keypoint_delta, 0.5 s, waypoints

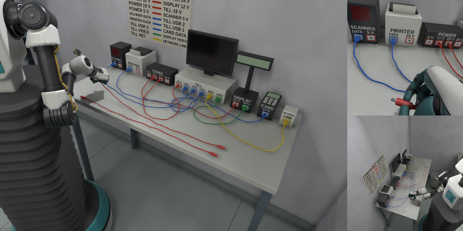R -386 633 1164, -28 88 38, 81 0 59, 1, tips 18 35 106, 19 56 107, 7 45 62, -10 43 56, -22 41 51. Base. Camera 695, 2 59 81, 100 -3 0

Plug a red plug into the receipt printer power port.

R522490532539500526537500510t501503498i501495497m500500500r500500500l500500500 B500500500
